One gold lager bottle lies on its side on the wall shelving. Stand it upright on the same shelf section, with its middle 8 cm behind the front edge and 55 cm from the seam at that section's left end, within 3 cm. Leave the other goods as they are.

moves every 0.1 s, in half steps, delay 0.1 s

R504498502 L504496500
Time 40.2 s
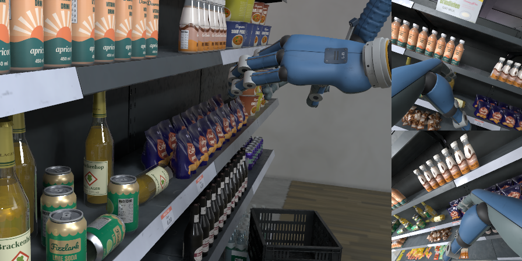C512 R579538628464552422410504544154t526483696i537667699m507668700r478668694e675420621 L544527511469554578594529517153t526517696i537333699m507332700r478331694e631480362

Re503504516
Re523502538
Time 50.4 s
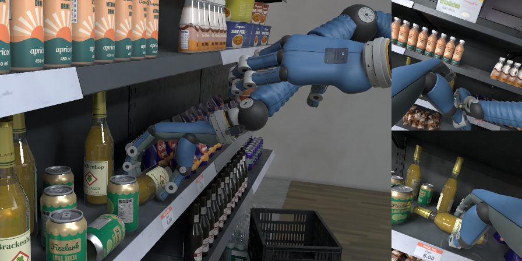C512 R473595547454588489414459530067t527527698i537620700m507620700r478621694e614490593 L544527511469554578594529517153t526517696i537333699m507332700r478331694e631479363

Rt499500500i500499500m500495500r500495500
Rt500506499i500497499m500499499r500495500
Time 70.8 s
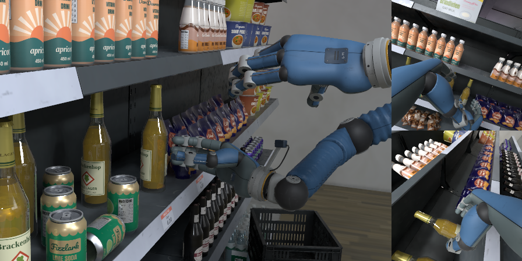C512 R497578566401491495495500600103t526510698i537639700m507639700r478640693e628572618 L545527511469554579594529517153t526517696i537333699m507332700r478331694e631479363

R594472498505486468500
R591474495504486470500e520488574
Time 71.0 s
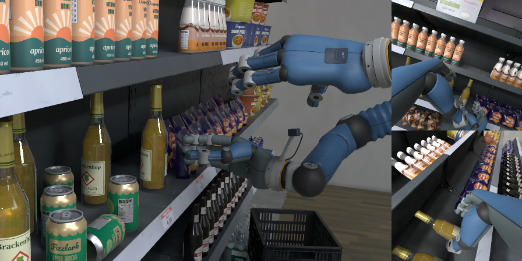C512 R504577566400499492492500600103t526510698i537639700m507639700r478640693e629571623 L545527511469554579594529517153t526517696i537333699m507332700r478331694e631479363

R577476496504488476500e517490558
R556482496503490482500e513494537
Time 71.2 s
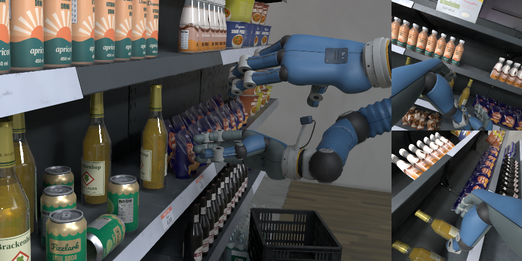C512 R513575565402511486486500599103t526510698i537639700m507639700r478640693e632569634 L545527511469554579594529517153t526517696i537333699m507332700r478331694e631480363

R536486499503494490500
R518492501
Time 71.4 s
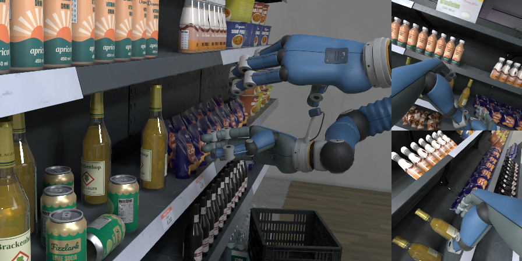C512 R517574564403516484484500599103t526510698i537639700m507639700r478640693e633568636 L545527511469554579594529517153t526517696i537333699m507332700r478331694e631479363

R508494503500500500500
hold
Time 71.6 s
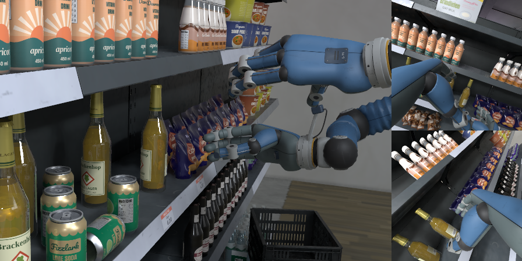C512 R518574564403517484483500599103t526510698i537639700m507639700r478640693e633568637 L544527511469554579594529517153t526517696i537333699m507332700r478331694e631479363

hold
R504496500
